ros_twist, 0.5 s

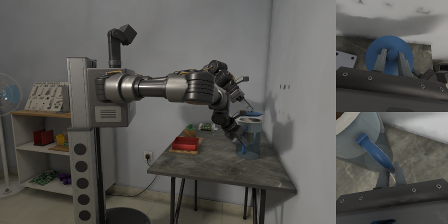R 689 -162 97, 66 22 -72, 32 -95 0, 13. L 743 -82 251, 61 -31 -73, -45 -89 0, 26. Base. Camera 271 -1138 412, 5 99 -16, 100 -5 0

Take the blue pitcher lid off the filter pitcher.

right_twist: {linear: {x: 0.001, y: 0.000, z: 0.000}, angular: {x: 0.00, y: 0.00, z: 0.00}}
right_gripper: {position: 0.053}
left_twist: {linear: {x: 0.001, y: 0.001, z: 0.001}, angular: {x: 0.00, y: 0.00, z: 0.00}}
left_gripper: {position: 0.000}
cmd_vel: {linear: {x: 0.000, y: 0.000}, angular: {z: 0.000}}
